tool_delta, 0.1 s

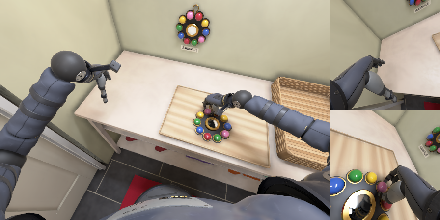R 231 654 430, 0 100 0, -59 0 81, 19, tips 15 23 125, 15 69 125, 7 45 63, -10 42 56, -22 42 51. L -230 434 389, 0 100 0, 13 0 -99, 96, tips 15 12 123, 21 -106 124, 4 -106 125, -13 -107 122, -28 -104 102. Camera 1481, 0 83 55, 100 0 0

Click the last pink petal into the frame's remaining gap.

R500502484500500500504t500497500i500503500m500499501r500500500l501500500 L500500500
